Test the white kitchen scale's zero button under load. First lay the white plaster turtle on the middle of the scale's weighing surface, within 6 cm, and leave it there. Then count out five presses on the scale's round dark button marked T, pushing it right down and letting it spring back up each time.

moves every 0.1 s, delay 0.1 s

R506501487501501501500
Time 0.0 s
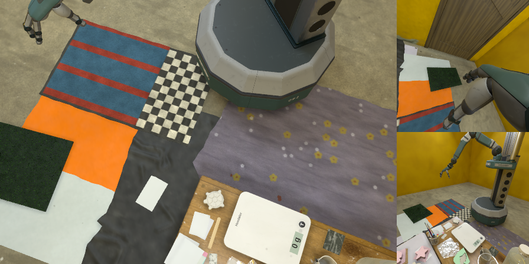C572 R413680374501600498408500460096t515488623i521606624m504606625e485556406

R506501487m500498500
Ri498500500m500481499
Ri496500500m500456485
Ri495500500m501446462
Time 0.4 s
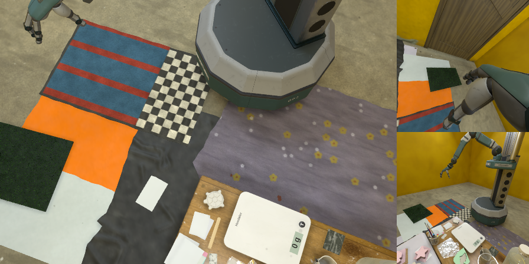C572 R413680374500600498408500460091t515488623i519605624m504582622e485556407

Rm502460457
Ri498500500m502484470
Rm501496488
Rm500499494
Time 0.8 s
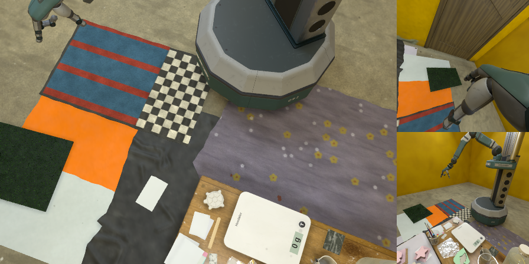C572 R413680374500600498408500460072t515488623i516605624m506544579e485556406

Rt500501500i500499500m500500495
R510502481500501500500t500505501i500496501
R518502473498502501500t500506501i500495501
R528503463494503501500t500507502i500493502
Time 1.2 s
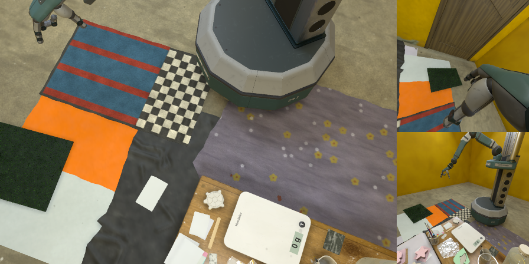C572 R415680371500600496408499460065t515492624i516601625m506544574e486556405

R537503454492504501500t500502501i500498501
R542504450490503501500
R544504449490503501500
R545505450489503500500
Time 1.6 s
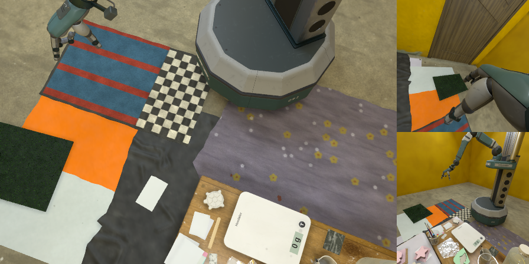C572 R429681356499598481407492464063t515494625i516600626m506544574e491555397

R546505450489502499500
R546505451489501499500
R547506452489501498500
R547507453489501498500
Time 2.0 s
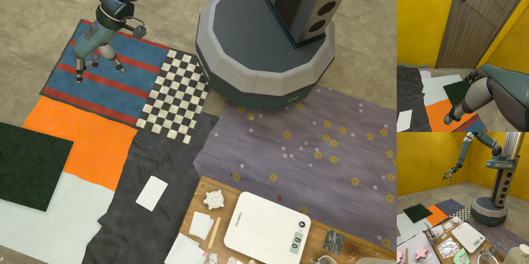C572 R445682340501594465406488468062t515494625i516600626m506544574e496557388

R547507454489500497500
R547507457489500497500
R546507459488499496500
R544508462488499495500
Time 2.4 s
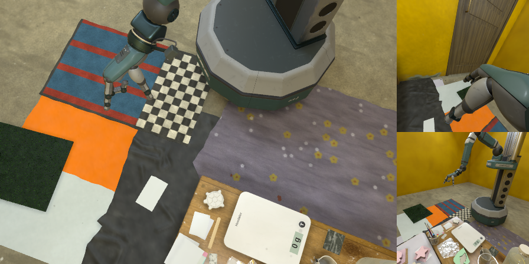C572 R463684323505586450406487469062t515494625i516600626m506544574e503561378

R543508465488498494500
R541508468488498493500
R538508471488498493500
R540509471488497493500
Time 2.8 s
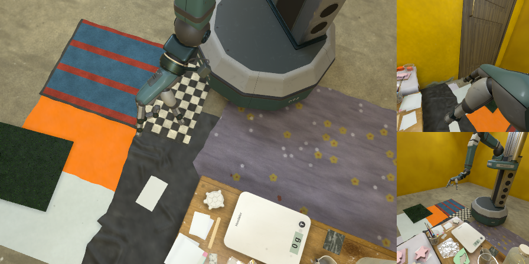C572 R482686308513576436406490469062t515494625i516600626m506544574e511567369

R541508471489497492500
R538508474490497492500
R534508477490497492500
R529508480491497493500
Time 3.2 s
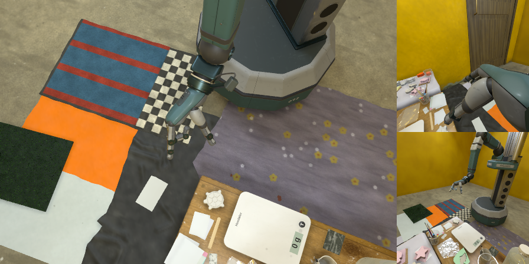C572 R501688296524563426406495466062t515494625i516600626m506544574e520574362

R523507484493497494500
R513505491496498496500
R503503496498499498500
hold
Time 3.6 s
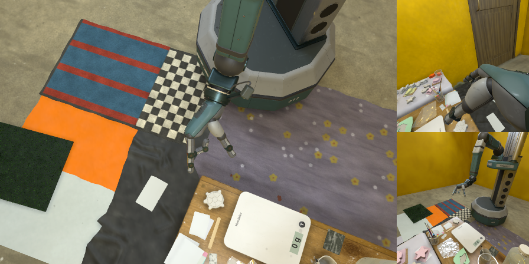C572 R509689291529556423407498464062t515494625i516600626m506544574e524578359

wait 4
R493502502
R491503502
R491503502500500500500
hold
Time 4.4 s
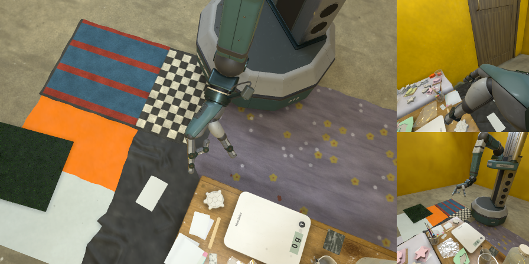C572 R508690291528557422406498465062t515494625i516600626m506544574e524579359

hold
hold
R495504501
R495508501e500500501
R494513501e500505501
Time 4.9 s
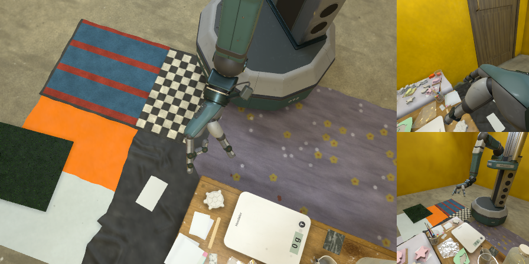C572 R508690291528557422406498465062t515494625i516600626m506544574e524580359

R494519501e500510501
R494524501e500515501
R495527501e500519501
R495526501e500517501
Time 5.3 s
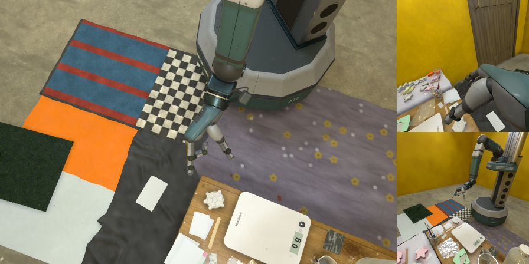C572 R508699291528557422406498465062t515494625i516600626m506544574e524589359

R495523501e500515501
R494520501e500512501
R495518502e500510502
R495521502e500513501
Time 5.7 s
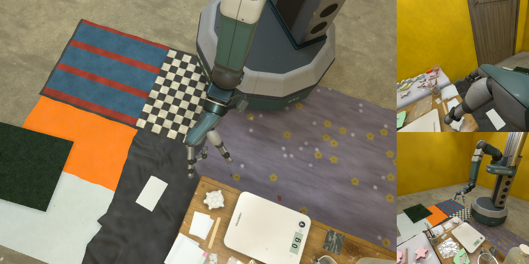C572 R508707291528556422406498465062t515494625i516600626m506544574e524597359

R495521501e500513501
R495520501e500512501
R495519501e500511501
R495519501e500510501
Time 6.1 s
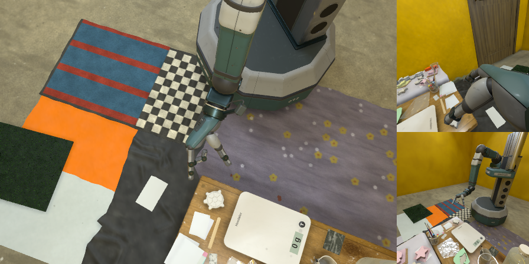C572 R508715291528557422406498465062t515494625i516600626m506544574e524605359

R495517501e500509502
R495520501e500512502
R495524501e500516501
R495523501e500515501
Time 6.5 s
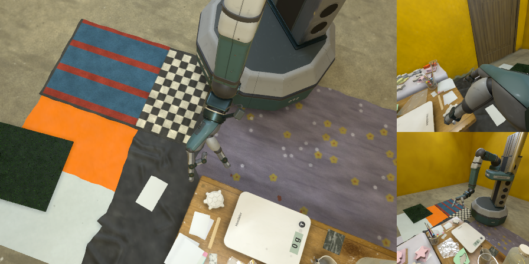C572 R508723291528557422406498465062t515494625i516600626m506544574e524613359

R495521501e500513501
R496520501e500512501
R496519501e500511501
R496518501e500510501
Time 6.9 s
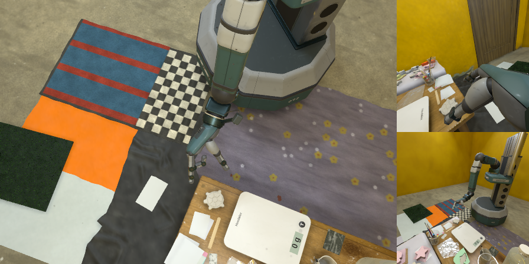C572 R508731291528557422407498465062t515494625i516600626m506544574e524621359

R495517501e500509502
R495513501e500506503
R496508502
R496503501
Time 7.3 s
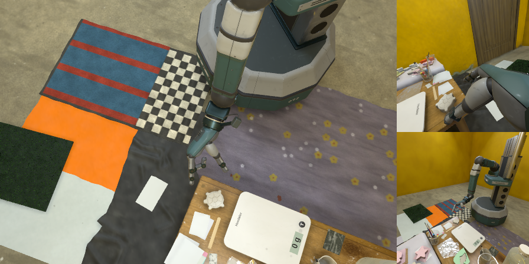C572 R508737291528556422406498465062t515494625i516600626m506544574e524626359

hold
hold
hold
R498506490500499499500
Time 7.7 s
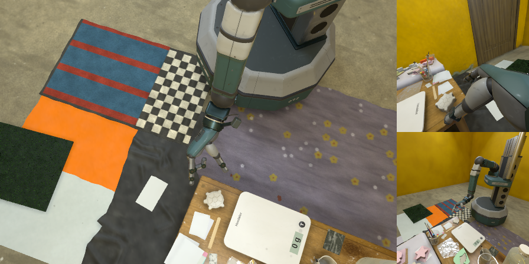C572 R508737291528556422406498465062t515494625i516600626m506544574e524626359

R500510478500498499500t500503500i500498500
R501515469500497498500
R502518468t500502499i500497499
R501521475499498499500t500502499i500497499
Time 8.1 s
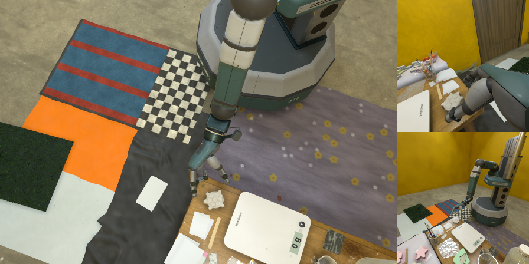C572 R510742279532556423408500462058t515497625i516596626m506544574e527633357

R498523486t500504501i500495501
R496519494t500501500i500499500
R496513499
R496507501
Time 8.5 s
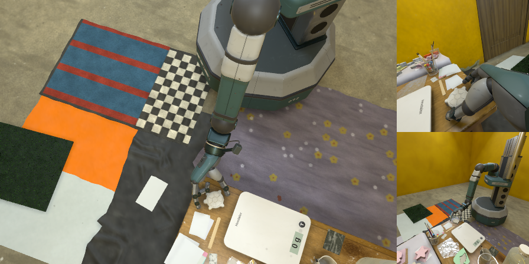C572 R511749275533555423408500461054t516500625i516593626m506544574e528642356

Ri499501500
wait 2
Rt499505500i500496500
hold
Rt500504500i500496500
Rt500504500i500496500
Rt500504500i500496500
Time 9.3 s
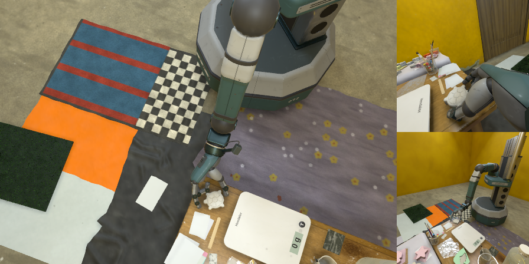C572 R511749275533555423408500461045t515506625i515588626m506544574e528642356

Rt500504500i500496500
Rt500504500i500496500
Rt500504500i500496500
Rt500504500i500496500
Rt500504500i500496500
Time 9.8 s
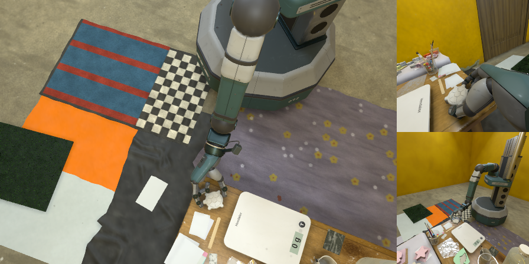C572 R511749275533555423408500461038t515510624i515582626m506544574e528642356

Rt500499500i500495500
Rt500503500
Rt501512499i501489499m500500497
Rt501520498i502483498
Rt501520497i502482497m500500497
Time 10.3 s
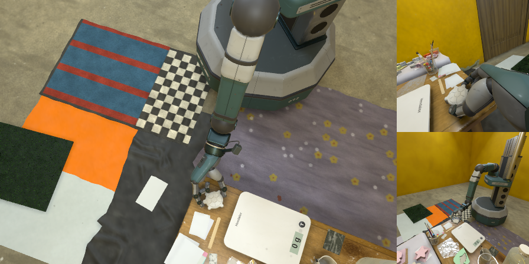C572 R511749275533555423408500461036t515511624i515580626m506544572e528642356

Rt501522497i502479497m500500497
Rm500500497
Rm500500497
Rm500500497
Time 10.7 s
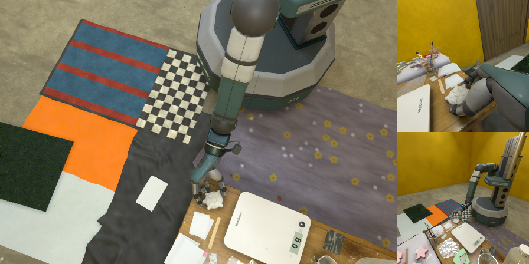C572 R511749275533555423408500461035t515512624i516580626m506544568e528642356

hold
Rm500500497
R496502500
hold
Rt502521497m500501498
hold
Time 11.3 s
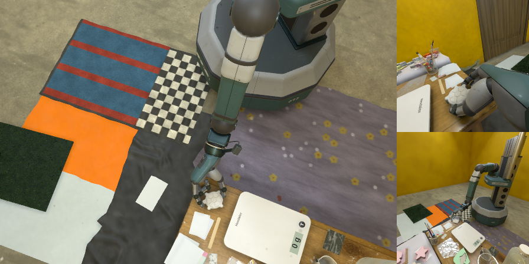C572 R511749275533555423408500461035t515512624i516580626m506545563e528642356

hold
R497490500
R499478499500499500500
R509472493500497500500
R520474485501495499500
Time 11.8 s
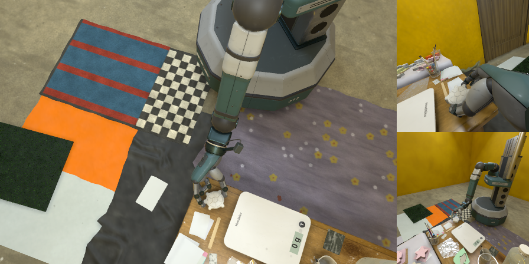C572 R513741274534555424409500459035t515512624i516580626m506545563e529635356

R531484478501493499500
R537495475500492500500
R540502474500491500500
R539502474500492500500
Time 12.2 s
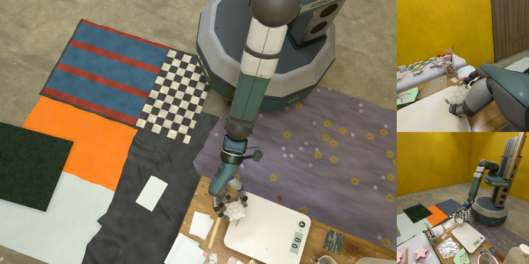C572 R530737264542556428414500450035t515512624i516580626m506545563e538633354

R535505475500492500500
R529509479500494500500
R518515486500496499500
R508519493500498499500
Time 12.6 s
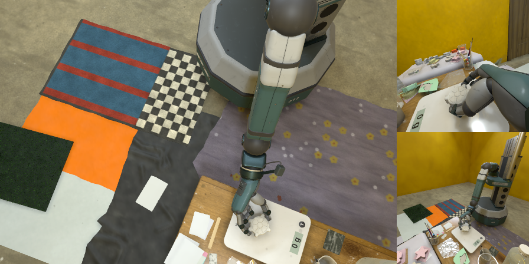C572 R544740255548556432418500443035t515512624i516580626m506545563e545639352

R500517498
R497512499
hold
R495504500
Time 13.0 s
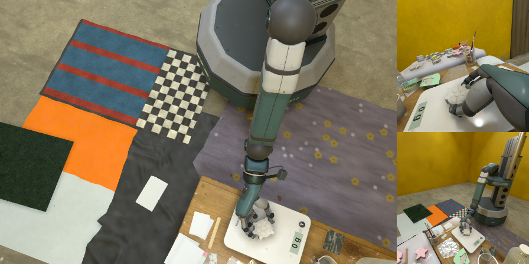C572 R546745255549555432419501442032t515514624i516577626m506545563e546644352

Rt501521496i501481496
hold
Rt501516498i501485498
Rt500505500i501495500
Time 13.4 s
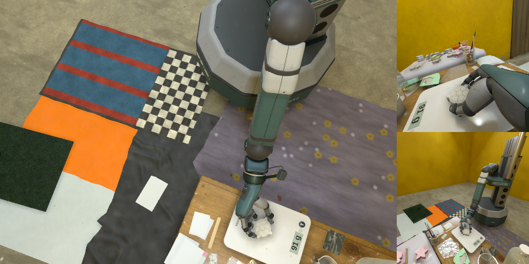C572 R546745255549555432419501442033t516514624i515577625m506545562e546644352

Rt500499500i501501500
Rt500497500i500503500
Rt500496500i500505500
Rt500488500i500513500m500499505
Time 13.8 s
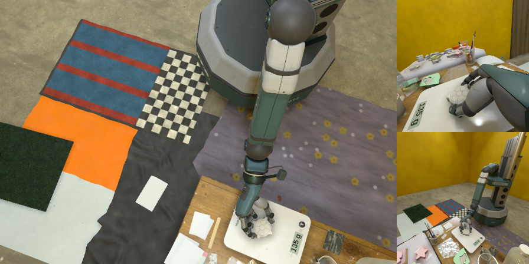C572 R546745255549555432419501442038t515510624i516581626m506545562e546644352

Rt500491500i500511500m500499507
Rt500496500i500506500m500500506
R495499500m500500506
R495490500m500499505
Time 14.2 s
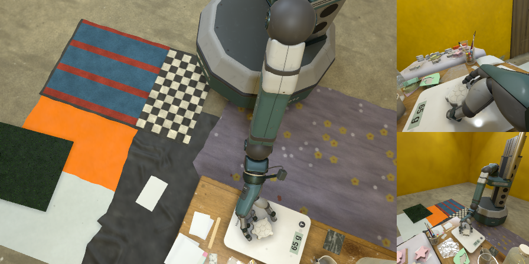C572 R546745255549555432419501442050t515502625i516591626m506544570e546644352

R498480501500499500500
R510478509499497500500m500500502
R523482517499495500500
R529492521500494500500
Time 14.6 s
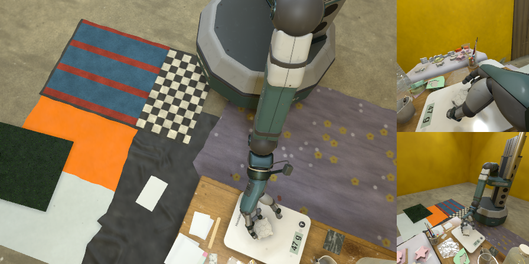C572 R551736259550555433420500439050t515503625i516591626m506544574e548634352

R530500521500494499500
R526504518500495499500
R520503514500495499500
R510502507
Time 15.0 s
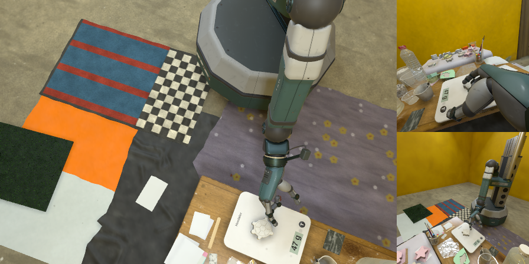C572 R564736267555555437425500434050t515503625i516591626m506544574e554630353

hold
hold
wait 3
R493502499
hold
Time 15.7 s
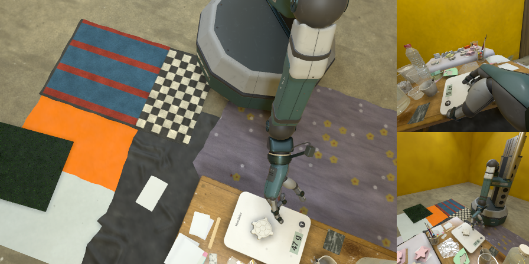C572 R566736267556555437425500434050t515503625i516591626m506544574e555630353

R493501499
R494501499
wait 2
Rt503502500i500502499m500500501
Rt528518500i501512497m499501515
Rt551543488i505533487m498524543
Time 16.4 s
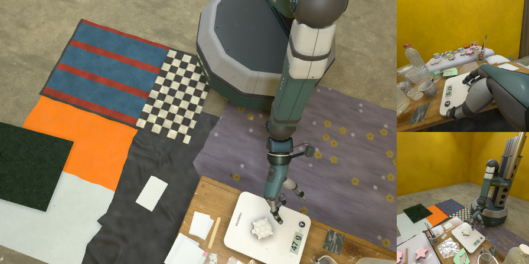C572 R565736267556555437425500434047t524507625i516595625m506543579e555630353

Rt551566470i508541479m497576545
Rt520575455i509534478m499605509
Rt490560460m500581482
Rt483534477i503509491
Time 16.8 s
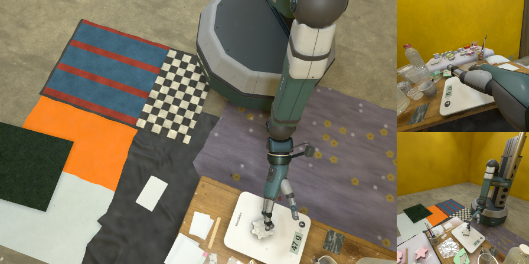C572 R565736267556555437425500434037t570589583i525639602m504644612e555630353

Rt492512491i500502499m501504497
Rt497496504i495482516m500479515
Rt493482512i491449529m500432519
Rt483468513i492422524m501404485
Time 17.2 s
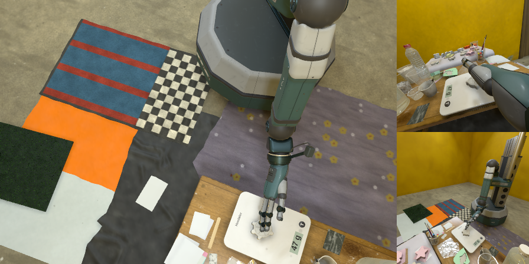C572 R565736267556555437425500434011t558595582i520620617m504620623e555630353

Rt472458504i497429508m502423457
Rt471461496m503465457
Ri501483497m501492480
Rt490489496m500498493
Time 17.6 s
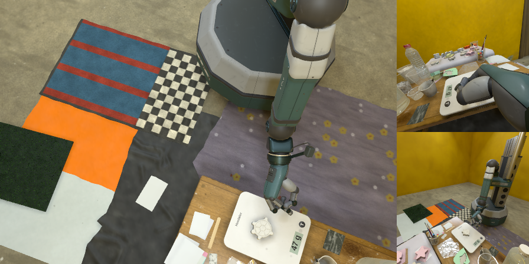C572 R565736267556555437425500434000t528548585i517551626m506544580e555630353

Rt494497496i500497499m500500494
R498502496500499500500t497498498i500498500
R505505489500498500500t498498498
R511509483500497500500i500499500
